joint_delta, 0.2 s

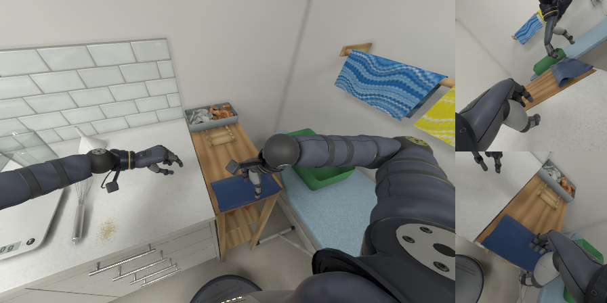R joints 64 62 -68 144 59 -94 78, 363 -200 990, -23 1 -97, 97 -4 -23, 60, tips 15 9 124, 21 85 125, 4 84 125, -12 85 122, -27 84 111. L joints 89 39 -112 88 -7 33 82, 538 28 975, 4 -50 -87, -7 86 -50, 17, tips 15 -25 124, 15 -69 125, 6 -44 74, -10 -40 66, -22 -39 60. Torso joints 729. Base. Head -20 46. Camera 126 -28 1442, 66 -24 -72, -34 -94 0

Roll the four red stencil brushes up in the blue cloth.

R500500500500500500500491t547535491i502526494m500520502r499512500l498507498 L500500500500500500500499t500500500i500500500m500500500r500500500l500500499 B500500500
